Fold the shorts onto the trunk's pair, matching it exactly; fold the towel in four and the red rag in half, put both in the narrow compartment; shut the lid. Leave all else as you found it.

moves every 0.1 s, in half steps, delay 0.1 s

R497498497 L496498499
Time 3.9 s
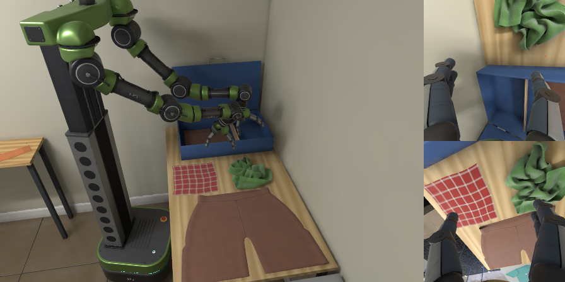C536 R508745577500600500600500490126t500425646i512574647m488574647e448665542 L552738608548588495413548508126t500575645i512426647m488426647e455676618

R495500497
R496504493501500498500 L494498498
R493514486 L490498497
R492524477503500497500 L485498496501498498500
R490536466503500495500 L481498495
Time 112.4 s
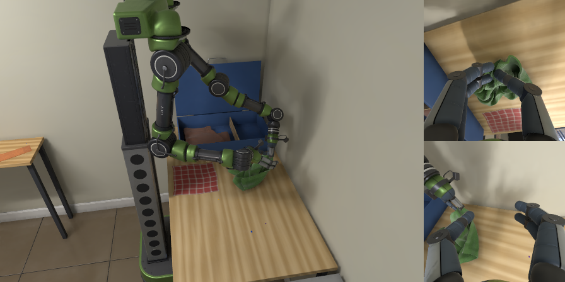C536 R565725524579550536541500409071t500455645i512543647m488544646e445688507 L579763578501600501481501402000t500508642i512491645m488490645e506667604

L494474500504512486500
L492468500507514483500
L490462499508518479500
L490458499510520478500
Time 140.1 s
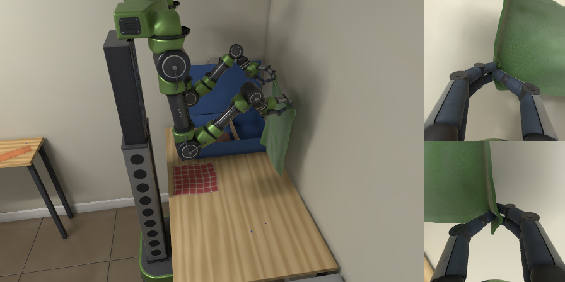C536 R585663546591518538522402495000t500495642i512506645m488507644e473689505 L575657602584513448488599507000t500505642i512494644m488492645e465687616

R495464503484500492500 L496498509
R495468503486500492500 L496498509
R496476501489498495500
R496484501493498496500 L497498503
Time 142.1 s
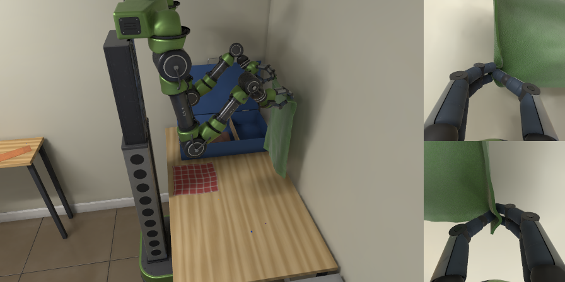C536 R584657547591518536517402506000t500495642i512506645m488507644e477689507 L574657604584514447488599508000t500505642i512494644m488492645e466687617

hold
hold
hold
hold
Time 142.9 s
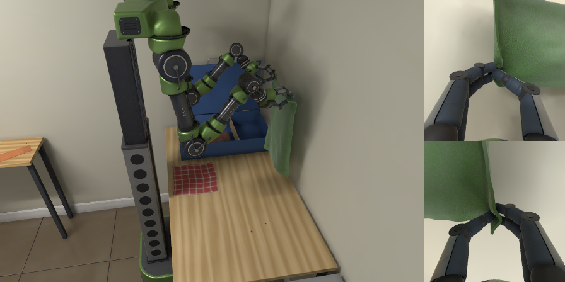C536 R584657547591518536517402506000t500495642i512506645m488507644e477689507 L574657604584514447488599508000t500505642i512494644m488492645e466687617

hold
hold
hold
hold
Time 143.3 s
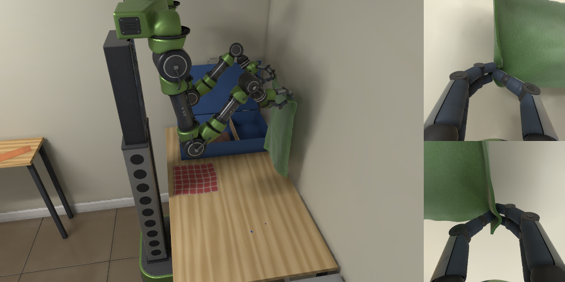C536 R584657547591518536517402506000t500495642i512506645m488507644e477689507 L574657604584514447488599508000t500505642i512494644m488492645e466687617

hold
hold
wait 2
R499500498 L498502499
R499504498499500502500 L500504500501500502500
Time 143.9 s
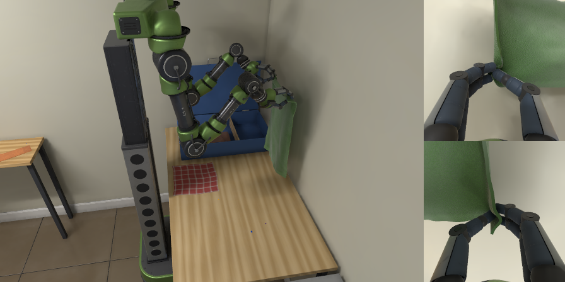C536 R584657547591518536517402506000t500495642i512506645m488507644e477689507 L574657604584514447488599508000t500505642i512494644m488492645e466687617

R501510498497502503500 L502510501503500505500
R502516501496502507500 L502514501502498507500
R506522502496502509500 L504520501504498507500t500482490
R508526500497504512500 L506526502506498510500
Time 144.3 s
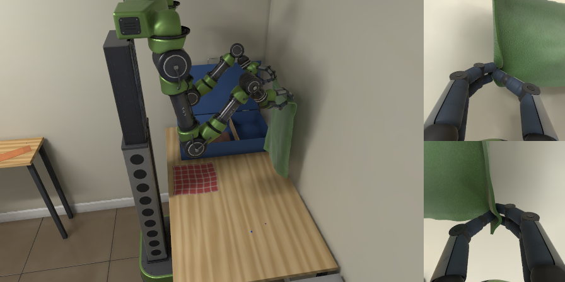C536 R585659547591521535520402508000t500495642i512506645m488507644e478688508 L575659604584517448485599509000t500505642i512494644m488492645e466687617

R510530501496504514500 L508530502508498510500
R510532501494504515500 L510534501509496513500
R512534501494504515500 L512536501509496513500
R512536501493504517500 L512536501509496515500
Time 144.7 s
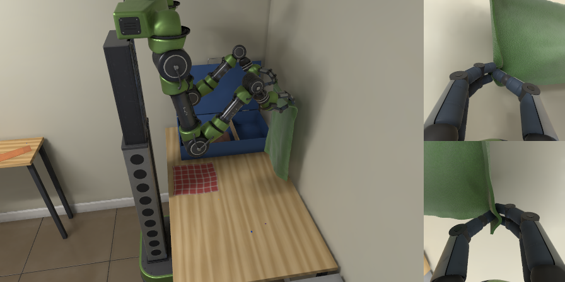C536 R587664548590529533527404510000t500495642i512506645m488507644e480688509 L577664605583524450479597512000t500505642i512494644m488492645e468687616

R510538501493504517500 L510536501509496515500
R510536501493504517500 L510536501509496515500
R510534501494504515500 L510534503509496513500
R510530501496504514500 L508532502507496512500
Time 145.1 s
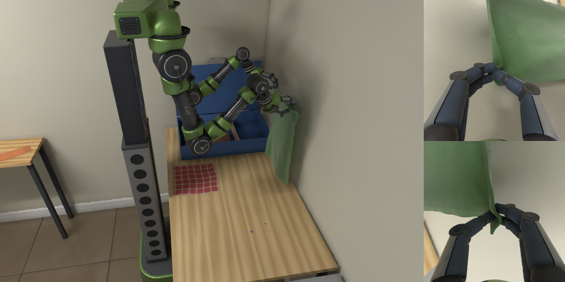C536 R589670548588537530535407512000t500495642i512506645m488507644e483687510 L579670605582532453472595516000t500505642i512494644m488492645e469686616

R508526500496504514500 L508526502508496510500
R506522500497502512500 L506524502506496510500
R504518499 L504516501504498507500
R502514499497500505500 L502512501503498505500
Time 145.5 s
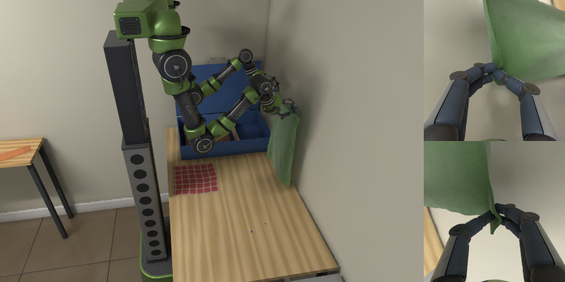C536 R590674548586544528542410513000t500495642i512506645m488507644e485687511 L581674605581538455466592518000t500506642i512494644m488492645e471686616

hold
L498502499
hold
hold
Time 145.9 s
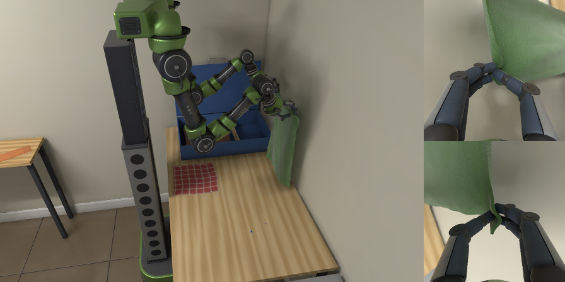C536 R591676548585545527543411514000t500495642i512506645m488507644e486686511 L581676605580540456465592519000t500506642i512494644m488492645e471686615

hold
hold
hold
hold
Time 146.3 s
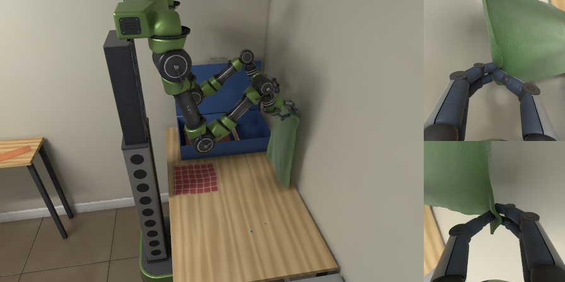C536 R591676548585546527543411514000t500495642i512506645m488507644e486686511 L581676605580540456465592519000t500506642i512494644m488492645e471686615

hold
hold
hold
hold
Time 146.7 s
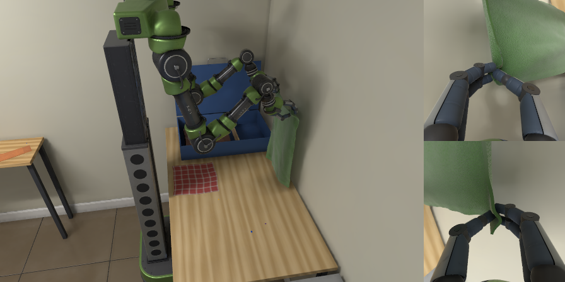C536 R591676548585546527543411514000t500495642i512506645m488507644e486686511 L581676605580540456465592519000t500506642i512494644m488492645e471686615

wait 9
R496502499500502500500 L498502501501500502500
R496508499 L498508501
R496518499499502502500 L498518499503498503500
R498526499499502504500 L496526499503498505500
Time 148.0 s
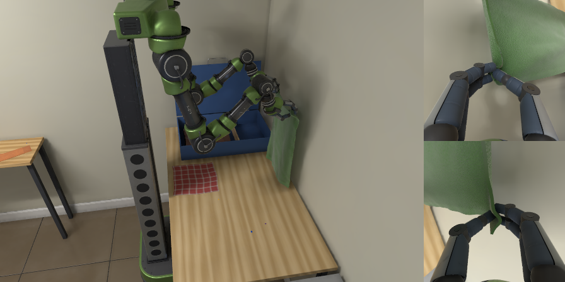C536 R591676548585546527543411514000t500495642i512506645m488507644e486686511 L581676605580541456464591519000t500506642i512494644m488492645e472686615

R498536499498504506500 L496534499503498505500
R499540498498504506500 L496540499503498505500
R497542497498504506500 L498542499505496505500
R497542497 L496542499505496505500
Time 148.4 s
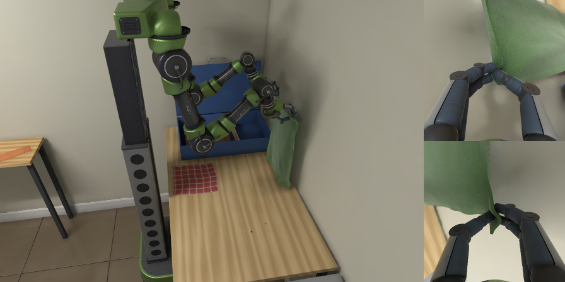C536 R591681548584548525546412514000t500495642i512506645m488507644e485687511 L581681605580543458462590520000t500506642i512494644m488492645e470686615

R496538499499502504500 L498536499503496505500
R496534499 L496532501501496504500
R494526498 L492526500501496502500
R488520497 L488520499501496502500
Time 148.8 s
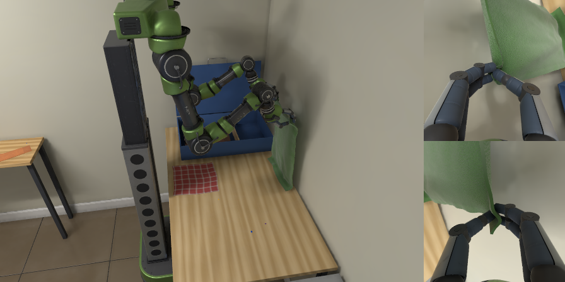C536 R591689548583550524548413514000t500495642i512506645m488507644e482687510 L581688605579546460459589521000t500506642i512494644m488492645e468687614

R481514495 L480516497502494501500
R470510494 L472510495500494500500
R463508492 L462510494500494500500
R457508491 L455508492500494500500
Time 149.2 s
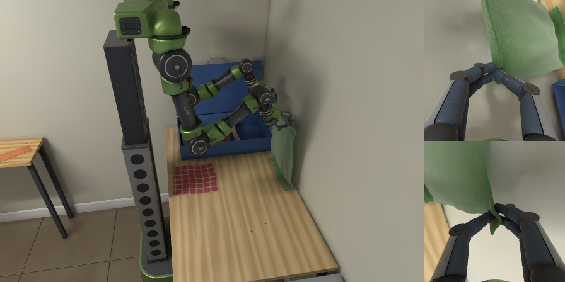C536 R589691548583550523548414514000t500495642i512506645m488507644e480688509 L579691605580547462457588520000t500506642i512494644m488492645e465687614

R453508490 L451508491500494500500
R449510491 L449508491500494500500
R449510491 L448510493
R451512491 L450512493500496500500
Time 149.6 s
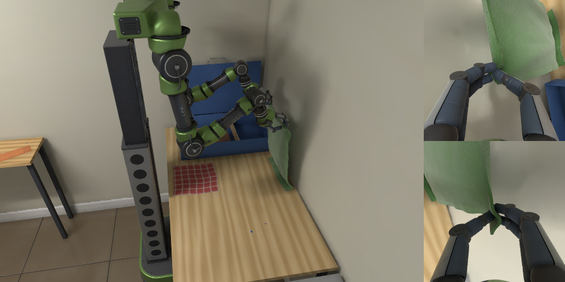C536 R582693547583550523548414514000t500495642i512506645m488507644e473689507 L572693604581547465457588518000t500506642i512495644m488492645e457689613

R453514490 L452514494
R455516490 L455516492
R455520490499500502500 L455518492502500501500
R453522490 L455522492501500502500
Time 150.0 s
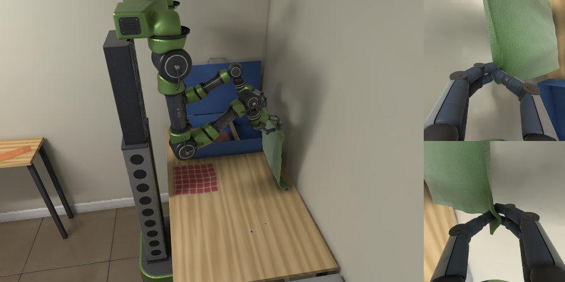C536 R575695546583550523548414514000t500495642i512506645m488507644e466690504 L565695603581547466456588518000t500506642i512495644m488492645e449690612

R453524492499500504500 L453524492503500505500
R453526492 L452526494503500505500
R453528492499500504500 L452528494503500505500
R453530490499500504500 L452530494503500505500
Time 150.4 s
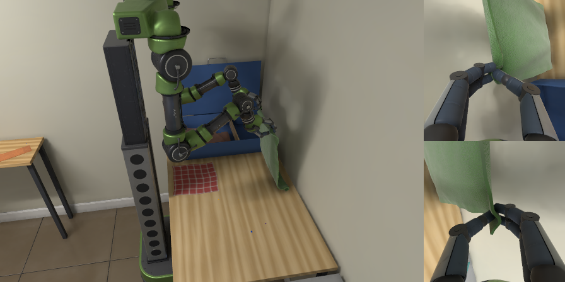C536 R568699544582552523550414514000t500495642i512506645m488507644e459690501 L558699601581549467455587519000t500506642i512495644m488492645e442690611

R453532490498500506500 L453530492502500507500
R453532490 L455532492502500507500
R455534492498500506500 L455534492504500507500
R455536492498500506500 L455536492504500507500
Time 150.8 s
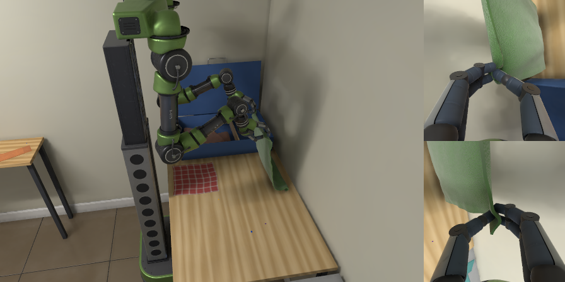C536 R561704543581554523552416515000t500495642i512506645m488507644e452689497 L551704600579552467452585520000t500506642i512495644m488492645e434689611

R455538492498500508500 L454538494504500507500
R453540490498500508500 L454540494504500507500
R453544490497500510500 L454542494504500509500
R455544490497500510500 L455544492504500509500
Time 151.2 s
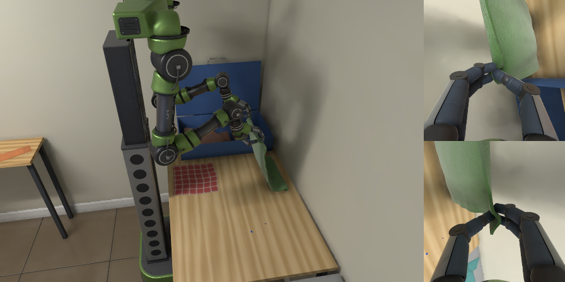C536 R554710542579557522555418515000t500495642i512506645m488507644e446688494 L544710599577556468449583521000t500506642i512495644m488492645e428688611

R455546492497500512500 L455546492506500510500
R456548493497500512500 L455548492505500512500
R456548493495500511500 L456548493505500512500
R461548492495500511500 L460548494505500512500
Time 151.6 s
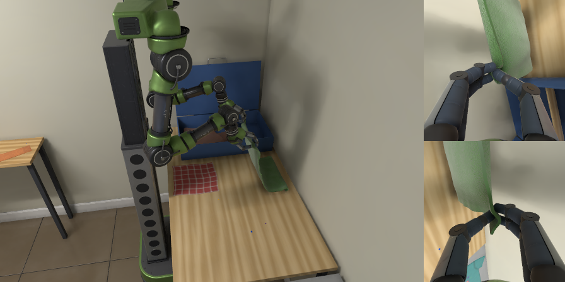C536 R547718541576562521559421516000t500495642i512506645m488507644e442687491 L538718598574560469444580523000t500506642i512495644m488492645e422687611

R463544492497500512500 L462546494505500512500
R465544493497500512500 L464544495503500511500
R467544493497500512500i500485492 L466542495503500511500
R467544493496500514500 L466542495505500512500
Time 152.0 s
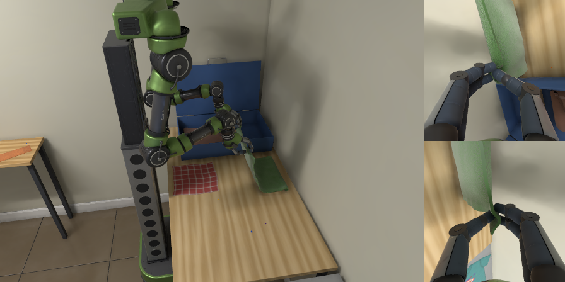C536 R542725540572567520564425518000t500495642i512506645m488507644e439686488 L532725597570565471440576525000t500506642i512495644m488492645e418686612

R467544493496500514500 L468544496505498512500
R467544493496502514500 L468546496505498512500
R469546494496502514500 L468548496505496514500
R469546494496502515500 L468546496507496514500
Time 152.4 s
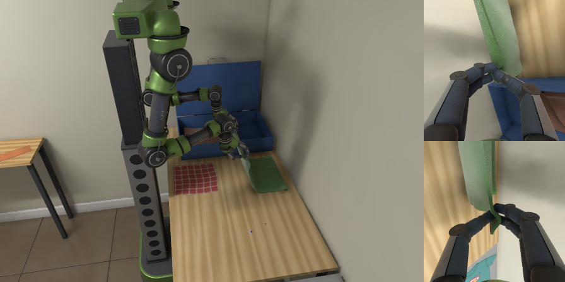C536 R537732539567572519569430519000t500495642i512506645m488507644e438685487 L527732596566570473435571526000t500506642i512495644m488492645e416685614

R470548494496502515500 L468546496507496514500
R470546494496502515500 L469546494507496514500
R472546495496502515500 L470546494505496514500
R472544495496502515500 L472546495504496516500
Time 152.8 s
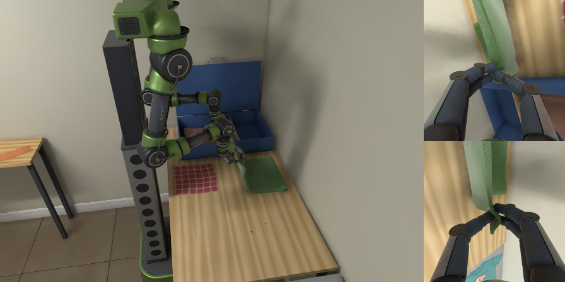C536 R532740538562577516575436519000t500495642i512506645m488507644e438685486 L522740595561575476430566527000t500506642i512495644m488492645e415685615

R474542495496502515500 L474542495505496514500
R475540493496502515500 L474540495505496514500
R477536494496502514500 L476536496505496512500
R479534494497500512500 L480532499505496512500
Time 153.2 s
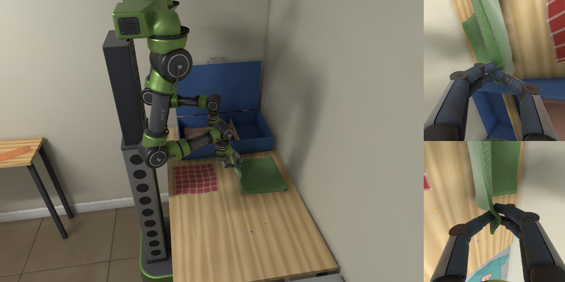C536 R528747538555582514580443520000t500495642i512506645m488507644e439685487 L518747594556580479424560527000t500506642i512495644m488491645e415685617

R483528495497500510500 L484528498504498509500
R486524496497500510500 L486524498504498507500
R490516497 L488518499502498507500
R492512498498502506500 L492512500
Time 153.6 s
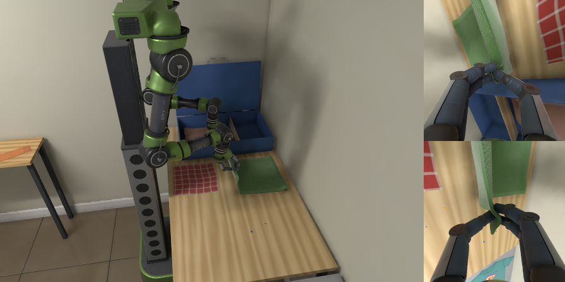C536 R525752537550585513583448520000t500495642i512506645m488507644e439685487 L515752594552583482421555527000t500506642i512495644m488491645e416685617

L494506500
hold
hold
hold
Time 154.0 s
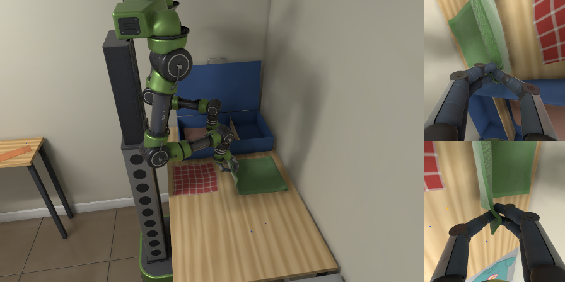C536 R524754537548587512584450520000t500495642i512506645m488507644e440686488 L514754594551585483420553527000t500506642i512495644m488491645e417685617

hold
R502498501 L501498502
R506498500 L505498503
R514496502 L513496506
R520494501501500498500 L521496506501500498500
R530492504 L529494508
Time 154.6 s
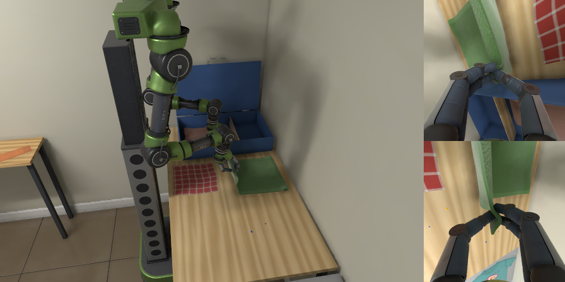C536 R525753537548587512584450520000t500495642i512506645m488507644e441686488 L515753594551585483420553527000t500506642i512495644m488491645e417686617

R536492505501500496500 L535492507
R542492507 L541490509501500498500
R548490506501500496500 L547490510
R550490507 L551488509499500496500
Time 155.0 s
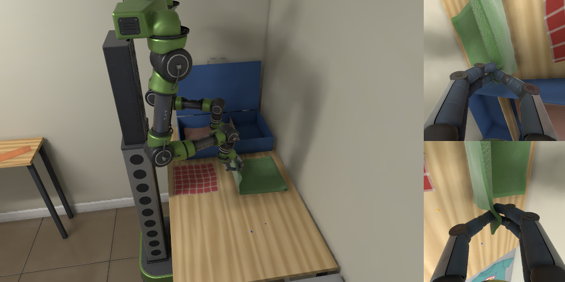C536 R531752538550586512584449520000t500495642i512506645m488507644e443687491 L521752595551584482420554527000t500506642i512495644m488491645e421687616

R554488508499500496500 L553488510
R554488508499500496500 L555488510499498496500
R556488508 L555488512
R554488508501500496500 L553488512499500496500
